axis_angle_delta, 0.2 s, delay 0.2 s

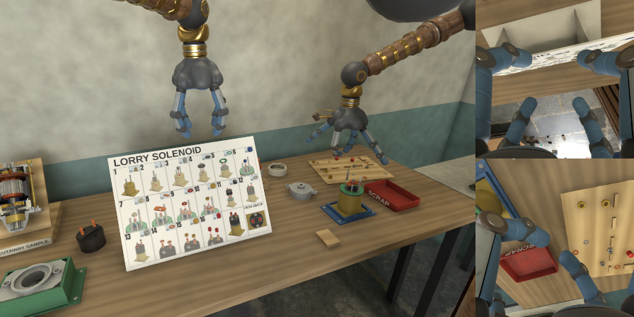R 548 -93 143, -1 0 -100, 41 -91 0, 25, tips 0 -22 162, 146 0 158, 0 22 163, -146 0 158. L 519 425 329, -1 0 -100, 54 -84 0, 86, tips 0 52 179, 53 0 179, 0 -53 179, -53 0 179. Base. Camera -191 553 569, 86 -28 -43, -32 -95 -3

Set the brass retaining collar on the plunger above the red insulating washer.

right position: 11.0 -1.9 -4.2; rotation: 0.02 -0.03 1.00 18.2; gripper: 2.5; thumb: 0.0 0.0 0.0; index: 0.0 0.0 0.0; middle: 0.0 0.0 0.0; ring: 0.0 0.0 0.0
left position: 0.0 0.0 0.0; gripper: 8.6; thumb: 0.0 0.0 0.0; index: 0.0 0.0 0.0; middle: 0.0 0.0 0.0; ring: 0.0 0.0 0.0
base: 0.0 0.0 0.0
